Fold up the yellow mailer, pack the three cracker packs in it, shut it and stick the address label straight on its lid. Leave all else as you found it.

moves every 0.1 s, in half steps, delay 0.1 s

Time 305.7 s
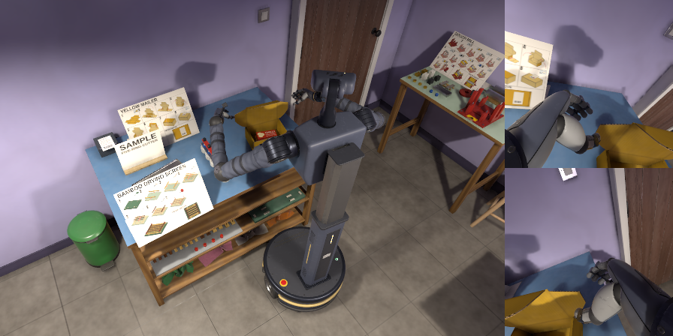C548 R562843704418558499498500600062t515508625i521585625m504585626r488586622l473587609e666824631 L467843667562557554565500424039t515480624i521426625m504426625r487425622l473423609e465832545

R459530500m500488500l499488500 L534530528t500498500m500502500
R467524501t500511500i500495500m500493500r500494500l499496500 L528526525t500495500i500502500
R469522498t500503500i500497500m500495500r500496500l500497500 L525522521t500501500i500501500
R471520498t500503500l500498500 L524518518t500501500
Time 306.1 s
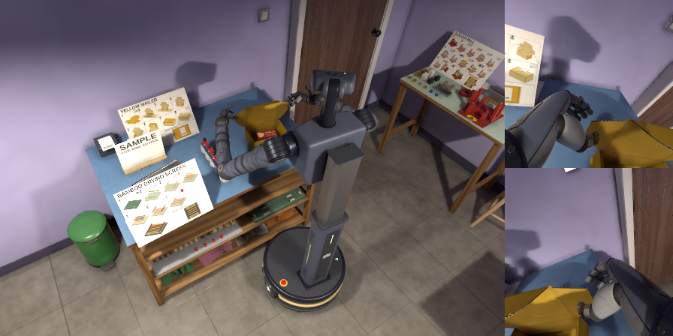C548 R554849704418558499498500600039t515520625i521574625m504574626r488575622l472577609e658829632 L473849673562557553565500424033t515476624i521429625m504428625r487428622l473426609e470835550

R481512498t500501499m500498499 L514512509i500499500
Rt500508498i500495499m500497499
Rt500501500i500499500m499500500
hold
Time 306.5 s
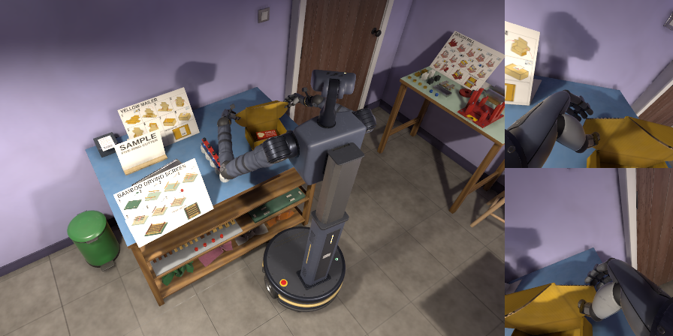C548 R552851703418558499498500600030t515525623i521570625m504571625r488573622l472575609e656830632 L475851675562557554565500424035t515478624i521428625m504428625r487428622l473426609e471836551

hold
Rm500501500 L500500500
R502500500
L502498500
R502498500
hold
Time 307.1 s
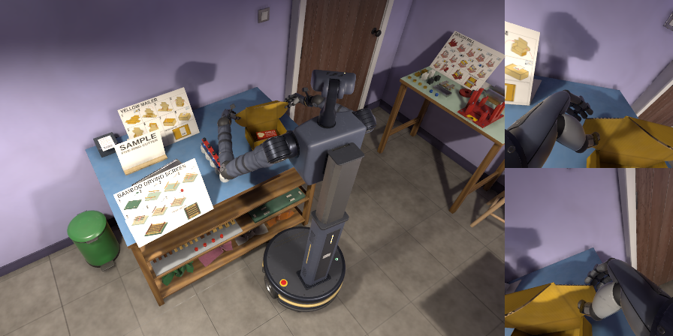C548 R552851703418558499499500600035t515522624i521571625m504572625r488573622l472575609e656830631 L475851674562558554565500424035t515478624i521428625m504428625r487428622l473426609e471836551

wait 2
Rt500505500i500496500m500495500r500494500l500495500 Lt500495500i500504500m500505500r500505500l500505500
hold
Rt500505500i500496500m500495500r500494500l500495500 Li500504500m500505500r500505500l500505500
Rt500505500i500496500m500495500r500494500l500495500 Lt500496500i500504500m500505500r500505500l500505500
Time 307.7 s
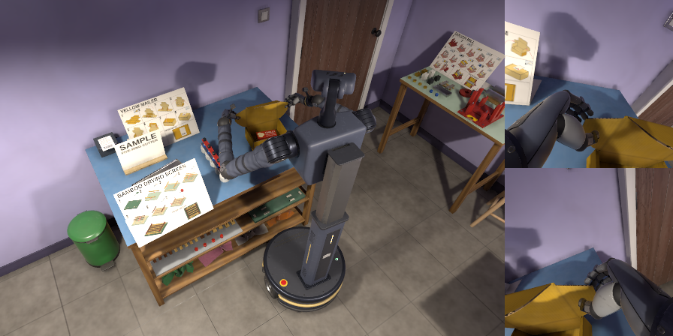C548 R552851703418558499499500600026t515527624i521568625m504567625r488567622l472570609e656830631 L475851674562557554565500424027t515474624i521432625m504432625r487432622l473430609e471836551

Rt500504500i500496500m500495500r500494500l500495500 Lt500496500i500504500m500505500r500505500l500505500
Rt500504500i500496500m500495500r500494500l500495500 Lt500496500i500504500m500505500r500505500l500505500
Rt500504500i500496500m500495500r500494500l500494500 Lt500496500i500504500m500505500r500505500l500505500
Rt500504500i500496500m500495500r500494500l500494500 Lt500496500i500504500m500505500r500505500l500505500
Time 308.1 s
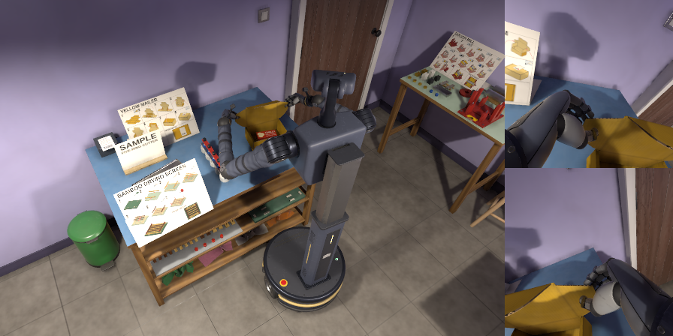C548 R552851703418558499499500600016t515531624i521563625m504562625r488560622l472564609e656830631 L475851674562557554565500424017t515469624i521436625m504438625r487438622l473436609e471836551

Rt500505500i500496500m500495500r500499499l500494500 Lt500496500i500504500m500505500r500506500l500505500
Rt500505500i500495500m500495500l500494500 Lt500496500i500505500m500505500r500506500l500505500
Rt500505500i500495500m500495500l500494500 Lt500496500i500505500m500505500r500506500l500505500
Rt500505500i500495500m500494500l501495500 Lt500496500i500505500m500505500r500500499l500505500
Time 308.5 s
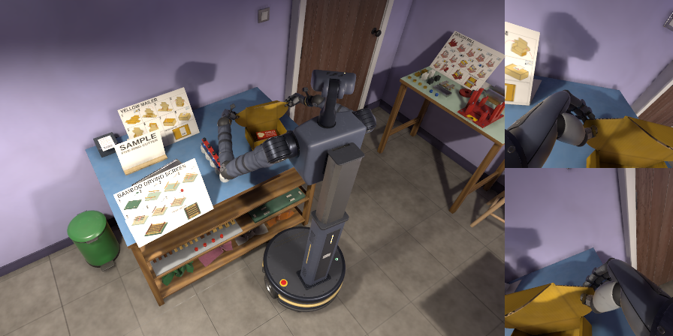C548 R552851703418558499499500600004t515537625i521557625m504556626r488559621l472556609e656830631 L475851674562558554565500424006t516465624i521442625m504445626r487445622l473443609e471836551

Rt500505500i500495500m500497500 Lt499496500i500505500m500505500l500504500
Rt500500499i500495500m500499499 Lt499500500i500505500m500501500r500498500l500503500
Rt500505498i500498499m501496498l500496500 Lt500498499i500503500m500502499l500503500
Rt501513495i500495497m501494497 Lt501491497i500503498m500504498l500503500
